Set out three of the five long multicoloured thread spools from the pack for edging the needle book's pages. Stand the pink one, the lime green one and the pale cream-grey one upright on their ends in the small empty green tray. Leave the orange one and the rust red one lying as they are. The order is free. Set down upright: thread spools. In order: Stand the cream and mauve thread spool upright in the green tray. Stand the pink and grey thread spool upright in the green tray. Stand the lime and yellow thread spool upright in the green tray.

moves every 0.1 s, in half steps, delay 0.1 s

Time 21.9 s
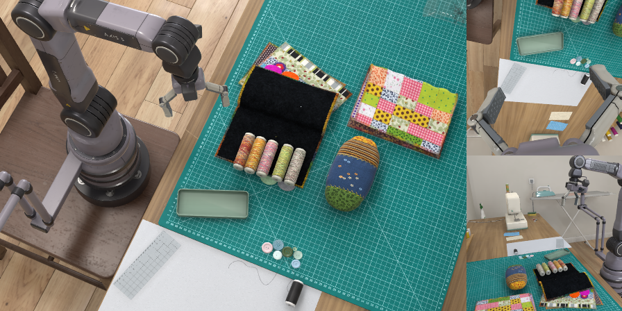C566 R480811413512599489598489513092

hold
R509510502492506502500
R521524503483516507489
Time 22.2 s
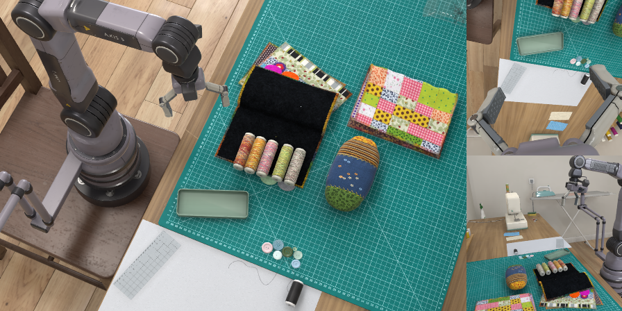C566 R480811413512599489599489513092

R539542506477522508500
R556560510475522507481
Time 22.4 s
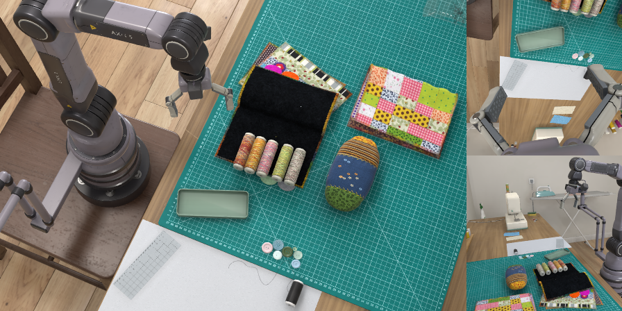C566 R483814414509598480599493507086

R568572513477520506500
R572578514479520508485
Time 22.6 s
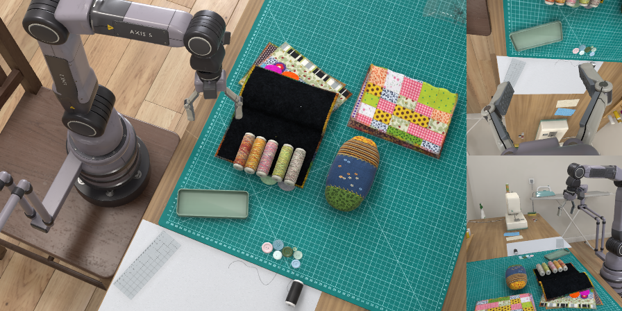C566 R492823415503595469600496498070

R570578514481518507500
R570578514481516505482
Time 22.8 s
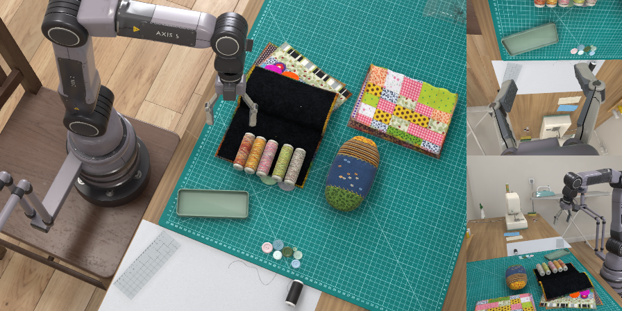C566 R497830416499593464600498493064

R570578514483516505500
R570578512483516505492
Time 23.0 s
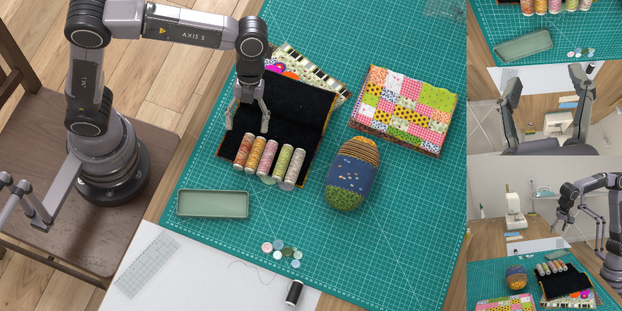C566 R505838418496590457599499488052

R568580513481518505500
R566580513479520506500
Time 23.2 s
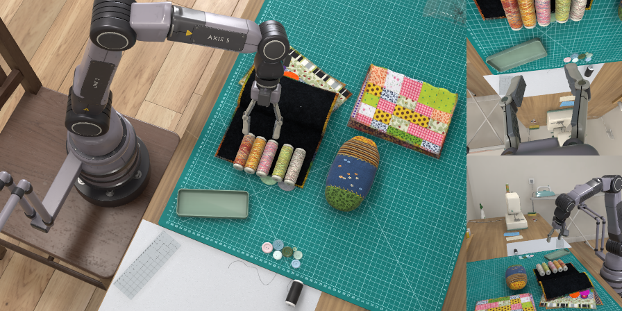C566 R512846419491587452598500482047

R557576512477520508500
R543566507475522509500
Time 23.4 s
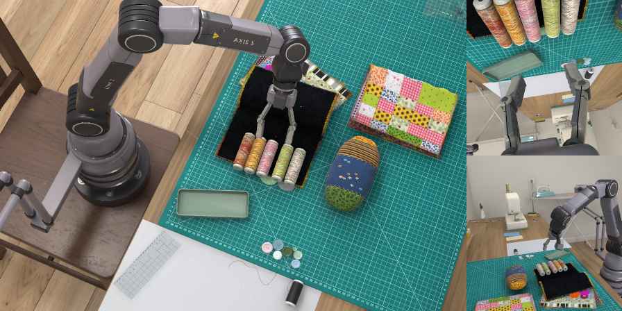C566 R520857421484582444596501473047

R526546503479518506500
R511520503
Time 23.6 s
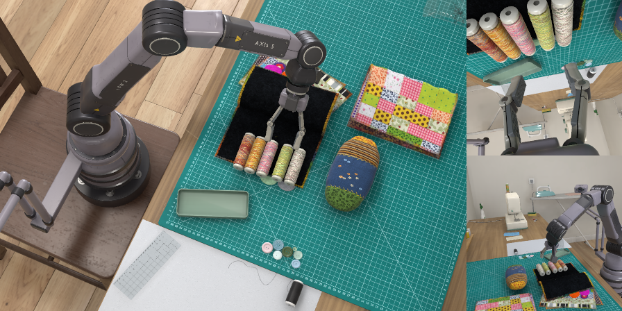C566 R523861422478577440594501467047

R502504501
hold
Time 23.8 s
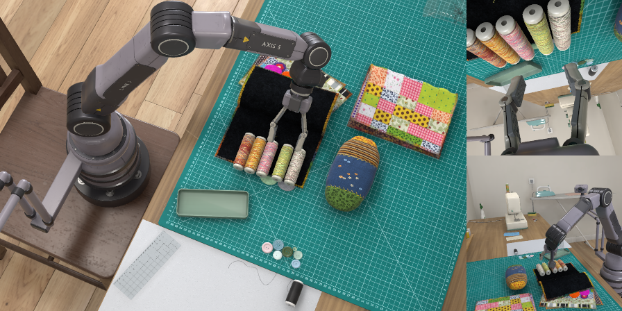C566 R523863422477575438594500465047

hold
R491508475
R480524441
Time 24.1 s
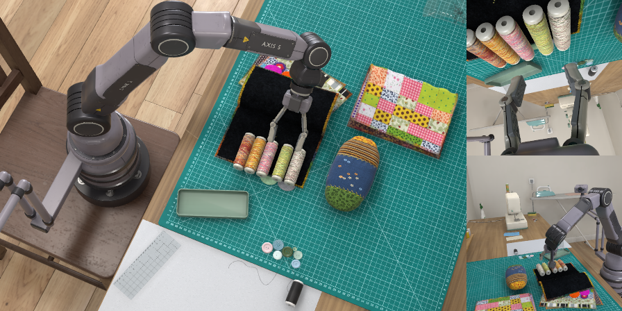C566 R523863422477576439594500465047

R470538419
R469544415500498500500
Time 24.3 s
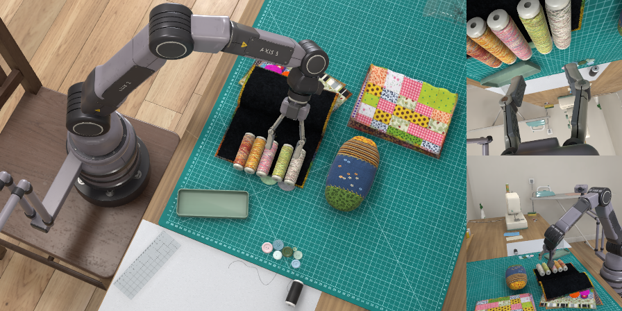C566 R522865416477576439594500465047

R477548436
R487552468
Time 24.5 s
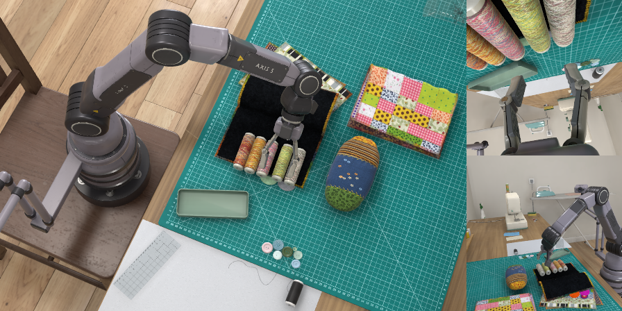C566 R518871405478576439594500466047

R500540500
R510518522
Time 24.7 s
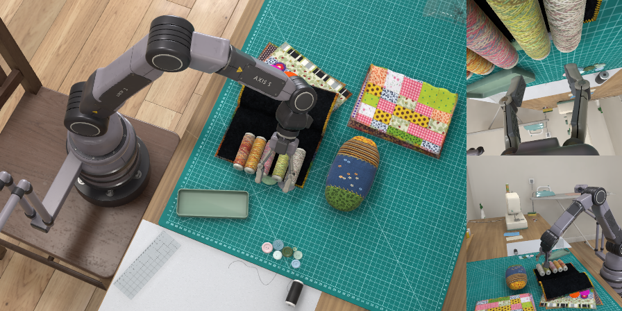C566 R517875403478576439594500466047

R514504538
R515500541
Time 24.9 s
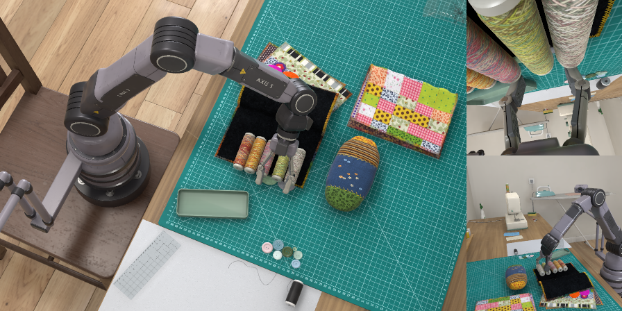C566 R518878405478576439594500466047

R510500530
hold
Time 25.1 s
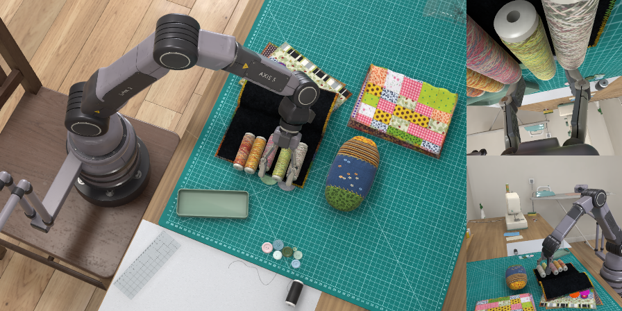C566 R519878411478576438594500466047

hold
R503496503
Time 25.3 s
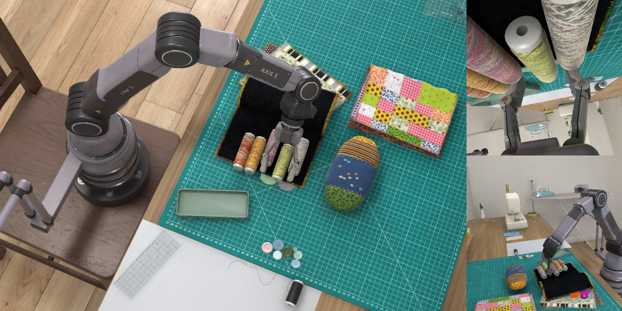C566 R520878411478576438594500466047

R510472516
R523448531500500500495
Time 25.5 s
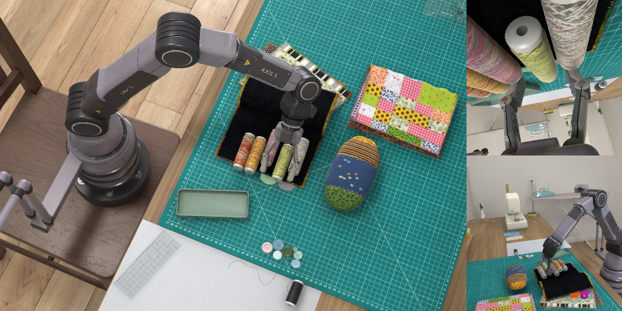C566 R520877412478576438594500466047

R538460550
R553488565500500500491
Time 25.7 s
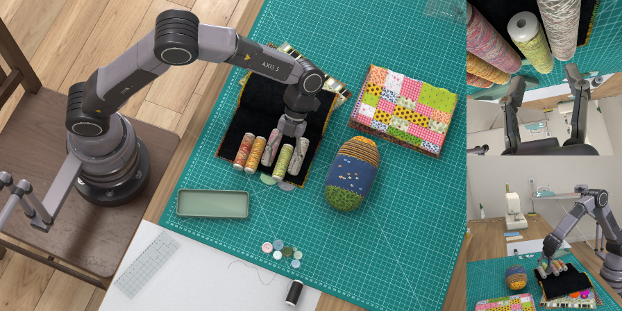C566 R522872415478576438594500466046

R559504573
R556506570
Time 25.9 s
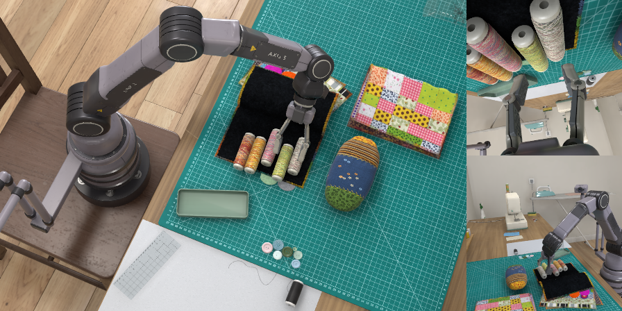C566 R527870421478576438594500466039

R534504543
R512502515
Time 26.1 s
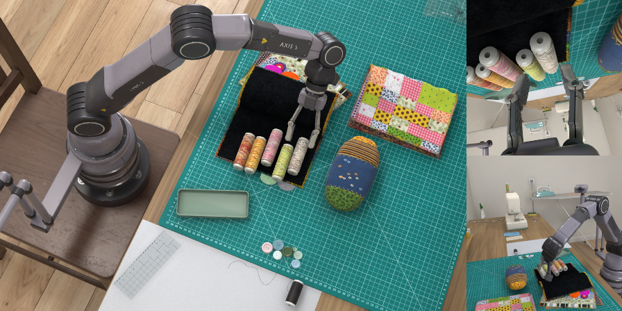C566 R533871429478576438594500466037

hold
hold
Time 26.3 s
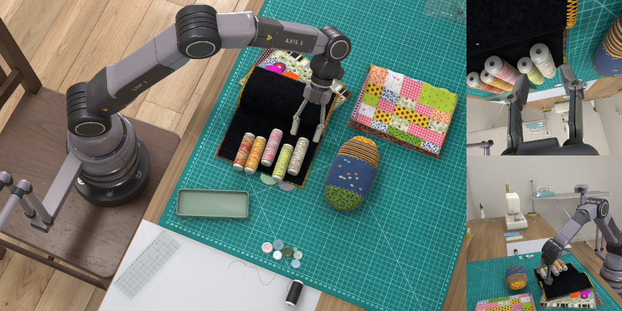C566 R535871431478576438594500466037

R498514494
R495526489
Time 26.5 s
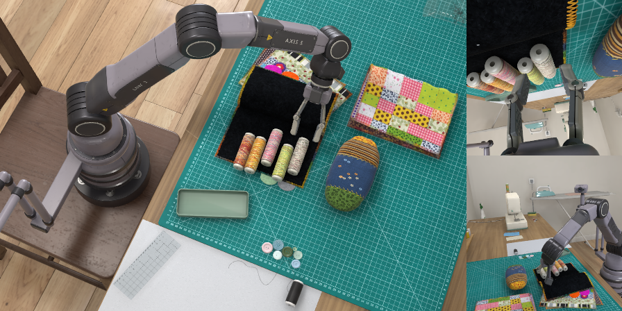C566 R535871431478576438594500466037

R494534485
R494530487500500500478
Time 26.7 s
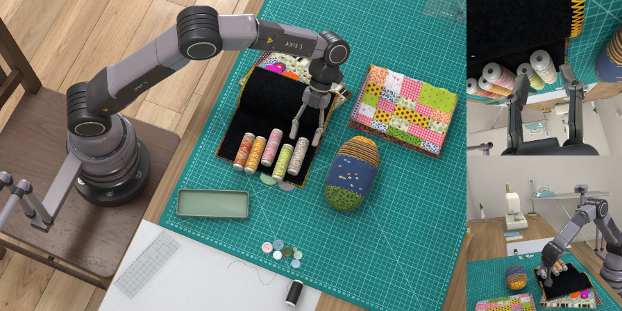C566 R534876429478576438594500466037

R496522493
hold
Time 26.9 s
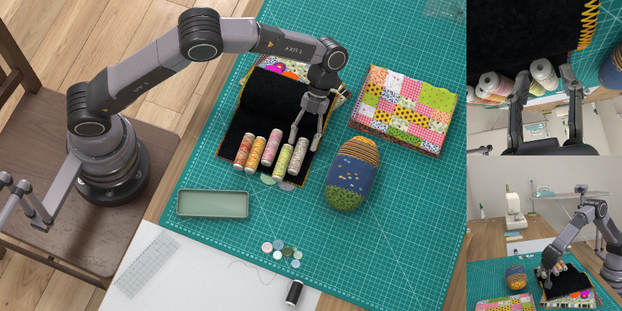C566 R534878428478576438594500466034

hold
R500500500
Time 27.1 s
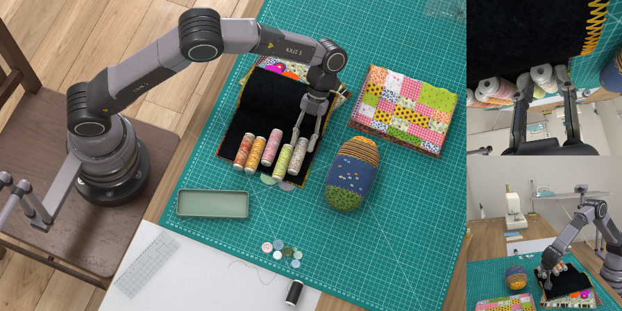C566 R534878428478576438594500466025

hold
hold
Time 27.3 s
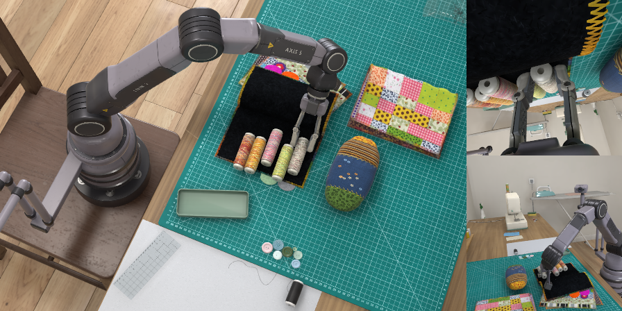C566 R534878428478576438594500466024

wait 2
R498478499507506488500
R495454497514512474500
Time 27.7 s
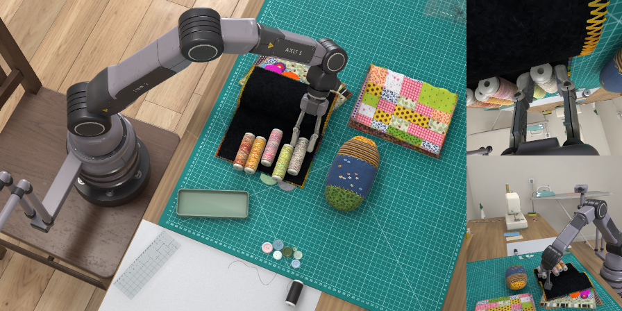C566 R534878428478576438594500466024

R492446494516514467500
R489452489515512465500
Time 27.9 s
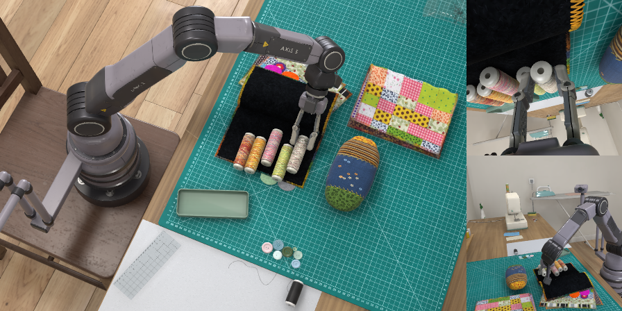C566 R533874428483580443592493462024

R484456486513512465500
R481458484513512465500
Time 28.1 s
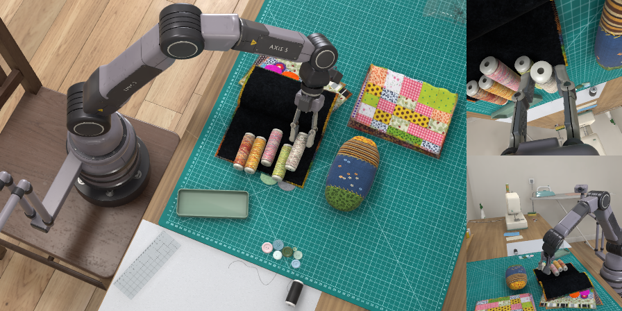C566 R532869427490585448589484457024

R478464481515510465500
R475468478515510465500
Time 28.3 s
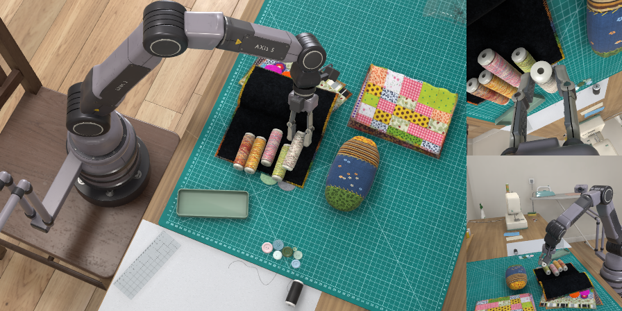C566 R530864425499588453584475452024

R472470474515510465500
R470472473517508464500
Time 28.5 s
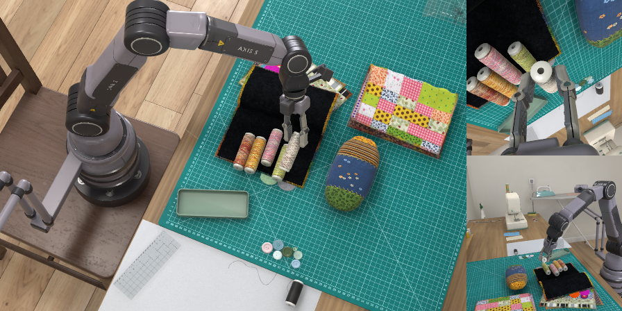C566 R528861423509590458579468448024

R466474472518508466500
R465478468518508468500
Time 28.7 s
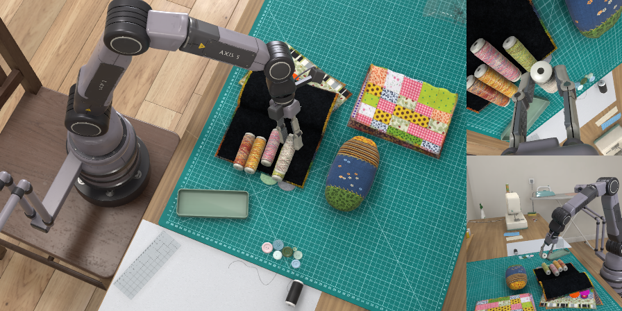C566 R525858420520591463573461443024

R462482465520508468500
R457484464522508467500
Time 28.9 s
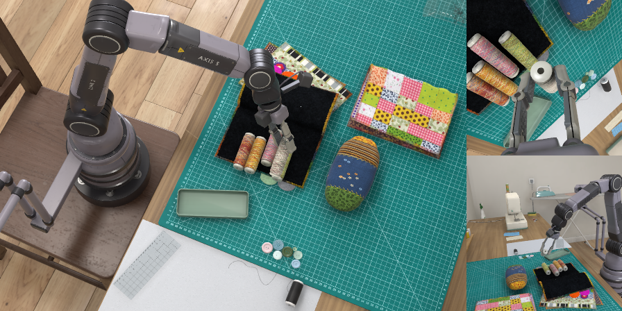C566 R521856417530590469566457438024

R455488462525506470500
R454492461526506474500
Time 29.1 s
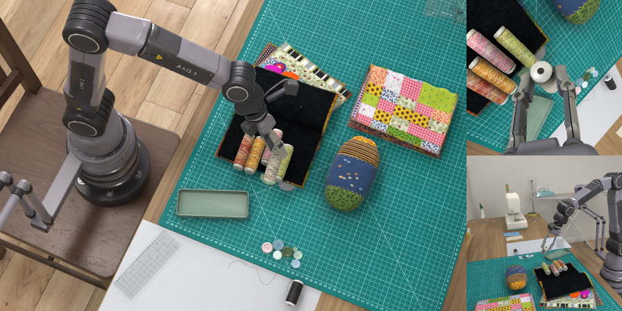C566 R516854413540588476559455433024

R454496459529508476500
R454498459529510478500
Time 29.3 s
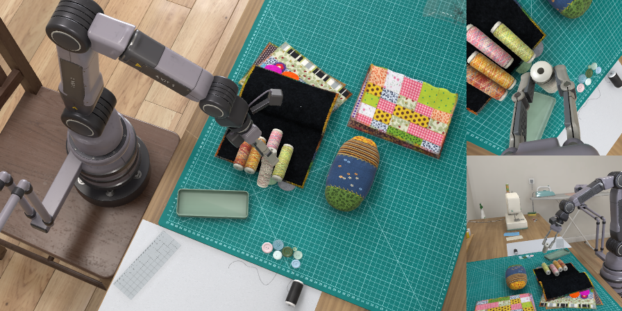C566 R511853408548586483553457427024

R454502461532510479500
R457506462533510483500
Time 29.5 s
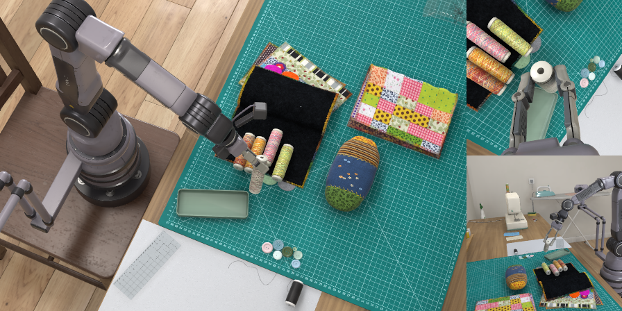C566 R506853404554584491547461421024

R462510465533512485500
R465514468536512486500
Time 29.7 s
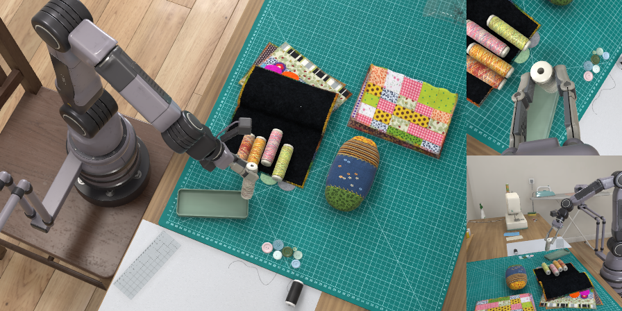C566 R502854400559581498541468415024

R470518475536514486500
R475520478534516487500
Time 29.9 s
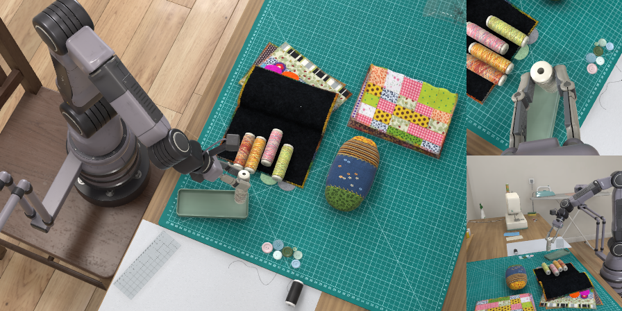C566 R498855396563577506536478409024

R483522484532516487500
R489522490529516486500
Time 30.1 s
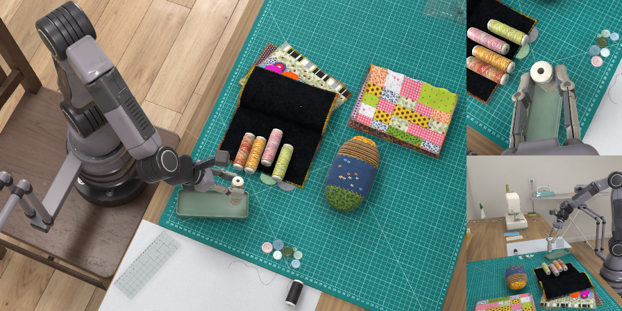C566 R495857394567573511529488405024

R495516495518510491500
hold
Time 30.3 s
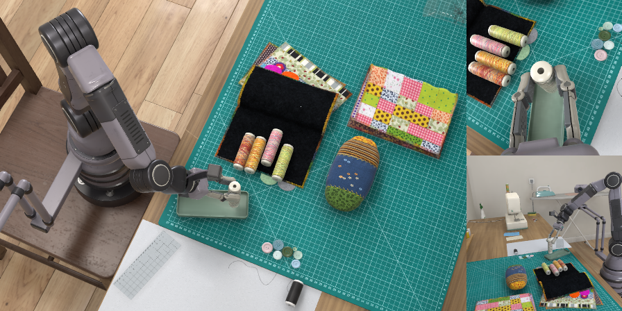C566 R494859393572568515523497403024

hold
R500500500500500500500
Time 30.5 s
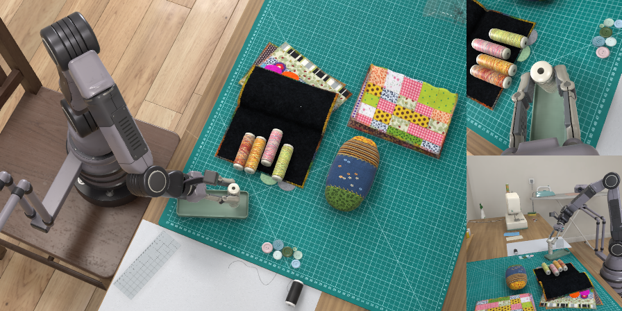C566 R493860393573566516522500402024

R500502500
R499516502501500502500
R499530504
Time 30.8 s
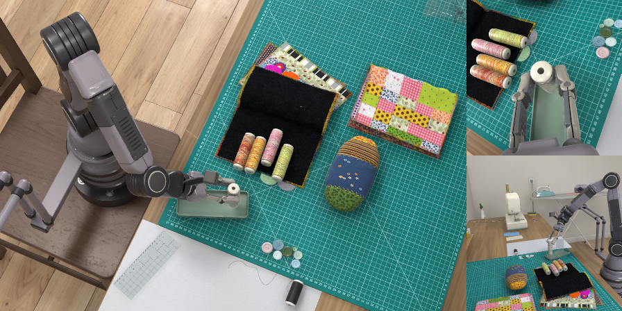C566 R493860393573566516522500402024

R499530502
R498520501
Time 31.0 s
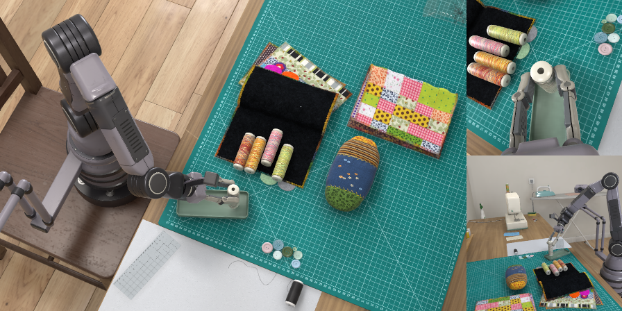C566 R493863393572567516522500402024

hold
hold
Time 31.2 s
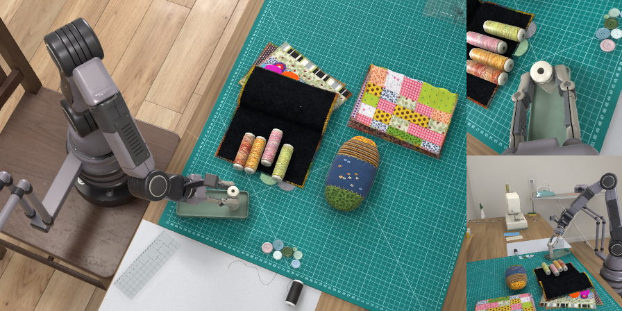C566 R493866393573567516522500402024

R500504500501500502513
hold
